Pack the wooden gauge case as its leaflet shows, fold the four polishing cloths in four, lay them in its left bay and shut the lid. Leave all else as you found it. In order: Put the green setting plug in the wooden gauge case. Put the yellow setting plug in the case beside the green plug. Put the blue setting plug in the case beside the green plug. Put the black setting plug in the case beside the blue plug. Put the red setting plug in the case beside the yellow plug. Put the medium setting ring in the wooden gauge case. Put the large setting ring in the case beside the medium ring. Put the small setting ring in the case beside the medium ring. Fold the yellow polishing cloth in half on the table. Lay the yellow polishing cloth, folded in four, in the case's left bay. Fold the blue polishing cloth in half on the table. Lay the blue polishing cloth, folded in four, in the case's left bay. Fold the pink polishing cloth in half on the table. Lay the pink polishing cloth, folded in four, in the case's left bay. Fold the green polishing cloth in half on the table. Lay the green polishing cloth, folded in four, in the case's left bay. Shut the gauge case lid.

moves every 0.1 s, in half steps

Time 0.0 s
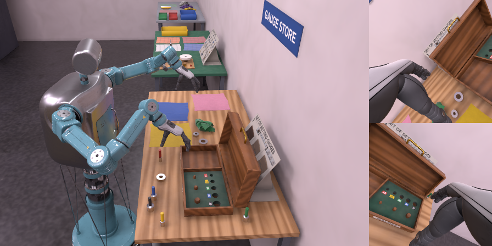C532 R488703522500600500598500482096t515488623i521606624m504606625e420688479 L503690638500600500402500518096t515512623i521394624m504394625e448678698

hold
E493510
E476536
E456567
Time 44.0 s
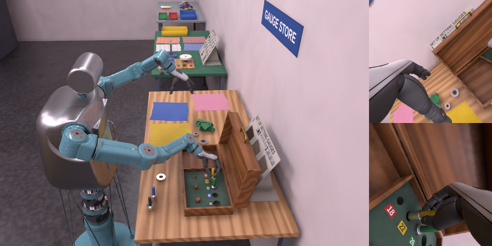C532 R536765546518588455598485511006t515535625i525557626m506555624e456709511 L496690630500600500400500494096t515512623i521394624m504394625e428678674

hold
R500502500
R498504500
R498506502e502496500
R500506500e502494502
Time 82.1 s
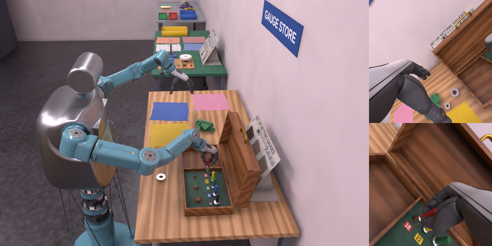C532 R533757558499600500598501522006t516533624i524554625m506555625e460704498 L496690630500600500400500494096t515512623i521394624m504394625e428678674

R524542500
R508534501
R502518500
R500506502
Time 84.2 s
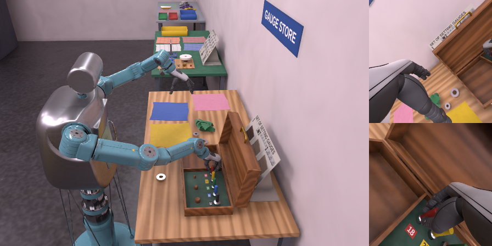C532 R537770558500600500598500521006t515533623i524553625m506555625e458707507 L496690630500600500400500494096t515512623i521394624m504394625e428678674

R500508500
hold
R498504500
hold
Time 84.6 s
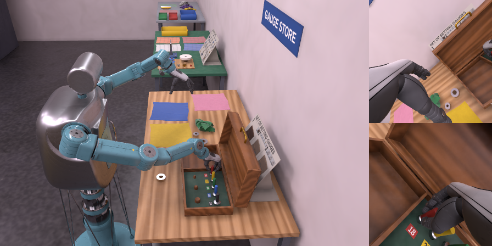C532 R537770558500600500598500521006t515532623i524553625m506554625e457707508 L496690630500600500400500494096t515512623i521394624m504394625e428678674

hold
Rt500511497i499496499
Rt500505499i500498500m500497499
Rt500499500i500500499m500501500
Ri500501500
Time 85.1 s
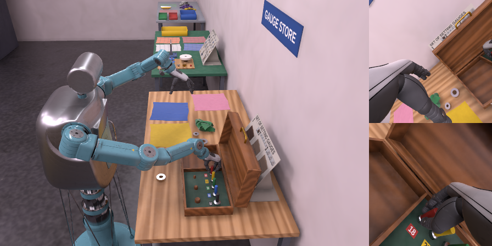C532 R537770558500600500598500521008t515531624i524553625m506555625e457707507 L496690630500600500400500494096t515512623i521394624m504394625e428678674

Rt500499500i500502500m500502500
Rt500498500i500503500m500502500
Rt500497500i500504500m500504500
Rt500490500i500514500m500513500
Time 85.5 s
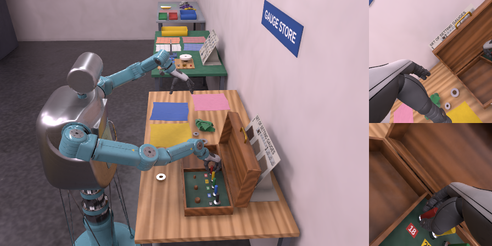C532 R537771558500600500598500521015t515528624i524557625m506558625e457707507 L496690630500600500400500494096t515512623i521394624m504394625e428678674

Rt500490500i500515500m500514500
Rt500493500i500512500
Rt500498500
Rt500502500
hold
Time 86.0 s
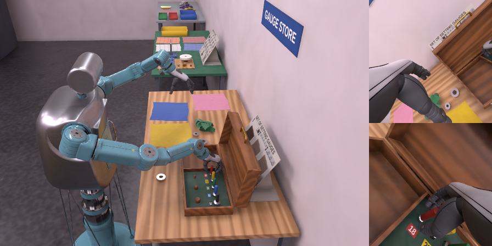C532 R537771558500600500598500521035t515521624i524571625m506571625e457707507 L496690630500600500400500494096t515512623i521394624m504394625e428678674

R500488500
R500468500
R498446500
R490434499e517476461
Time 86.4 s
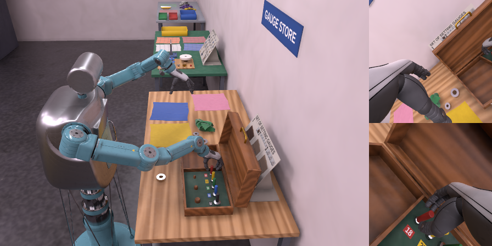C532 R536765558500600500598500521034t515522624i524571625m506571625e459706504 L496690630500600500400500494096t515512623i521394624m504394625e428678674

R488444499e512478467
R492474497
hold
hold
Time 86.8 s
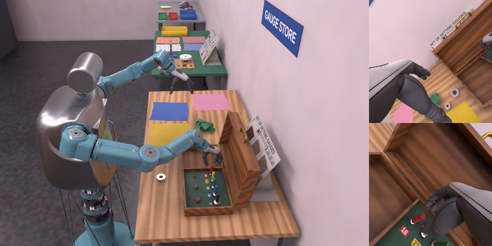C532 R535757558500600500598500521034t515522624i524571625m506571625e460703500 L496690630500600500400500494096t515512623i521394624m504394625e428678674

hold
R472490500500494500500t500496500i500504500m500504500
R442482500500490500500t500490500i500510500m500510500
R420484497500490500500t500485500i500515500m500515500
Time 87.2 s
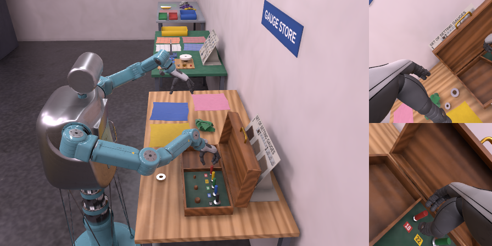C532 R529756558500600500597500525041t515519624i524575625m507575625e460704494 L496690630500600500400500494096t515512623i521394624m504394625e428678674

R412490498500490502500t500486500i500514500m500513500
R408498498500490502500
R408504498500490502500m500504500e489514451
R408510498500490502500
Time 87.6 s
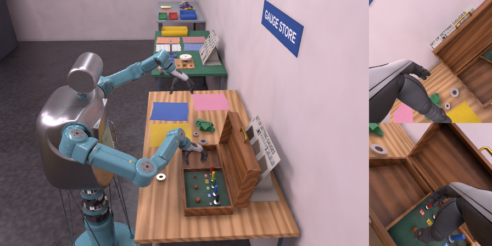C532 R511755558500600500595500531067t515506624i524588625m507588625e457708482 L496690630500600500400500494096t515512623i521394624m504394625e428678674

R410512498500490502500
R410512500500490502500
R408512500500490502500
R408512500500490502500
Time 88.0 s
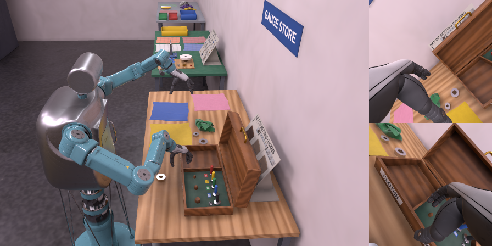C532 R492757557500600500592500538068t515505624i524589625m507588625e454713476 L496690630500600500400500494096t515512623i521394624m504394625e428678674

R410514498500490500500e485514481
R414518498500490500500
R422524499500490502500
R440542500
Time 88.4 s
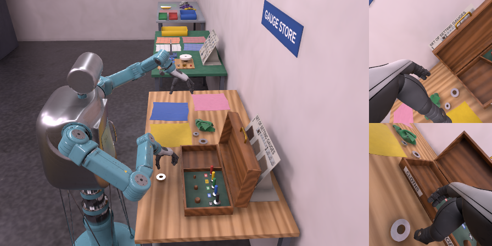C532 R474761557500600500589500545068t515505624i524589625m507588625e450717472 L496690630500600500400500494096t515512623i521394624m504394625e428678674

R460562499498496502500
R480576501
R490580501e480530501
R496564500e484520501
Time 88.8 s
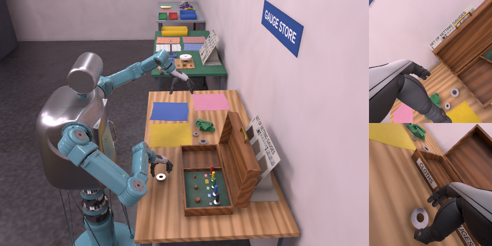C532 R468775557499600499589501546068t515505624i524589625m507588625e446724472 L496690630500600500400500494096t515512623i521394624m504394625e428678674

R500542500e490512499
R500520500
hold
hold
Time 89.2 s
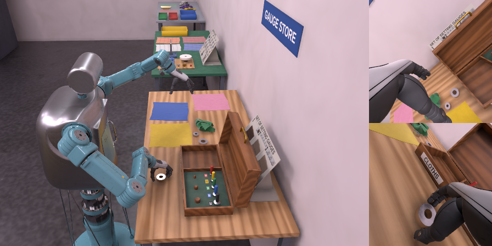C532 R468781557499600500589501546068t515505624i524589625m507588625e444725472 L496690630500600500400500494096t515512623i521394624m504394625e428678674

hold
R502500502502500498500
R502500502502502498500t500505500i500496500m500497500
R502500502t500507500i500494500m500495500
Rt500507500
